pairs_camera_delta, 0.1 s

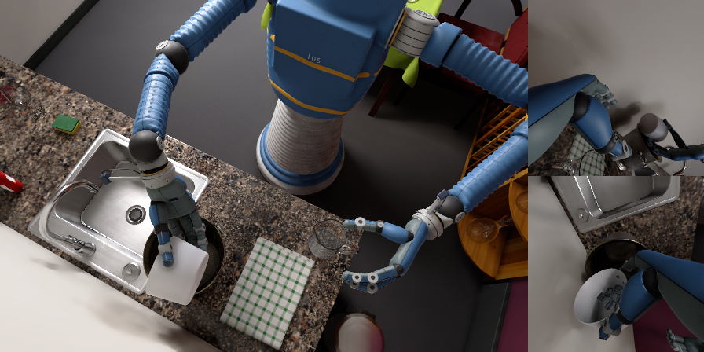R -237 220 949, 25 95 -17, 10 15 98, 140, tips 27 -7 199, 37 162 199, 7 156 200, -22 154 193. L 247 209 965, -98 -4 18, 10 -92 37, 120, tips 27 -2 199, 37 -148 200, 7 -148 200, -22 -148 194. Camera 2220, 1 -37 -93

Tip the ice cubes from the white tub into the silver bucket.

R: position x=-4 y=-3 z=-1 rotation rx=-1.4 ry=+2.6 rz=-1.6 grip=-15 thumb thumb_x=+0 thumb_y=+20 thumb_z=+4 index index_x=-1 index_y=-21 index_z=+3 middle middle_x=+0 middle_y=-5 middle_z=+0 ring ring_x=+0 ring_y=+0 ring_z=+0 | L: position x=+0 y=+0 z=+0 thumb thumb_x=+0 thumb_y=+0 thumb_z=+0 index index_x=+0 index_y=+0 index_z=+0 middle middle_x=+0 middle_y=+0 middle_z=+0 ring ring_x=+0 ring_y=+0 ring_z=+0
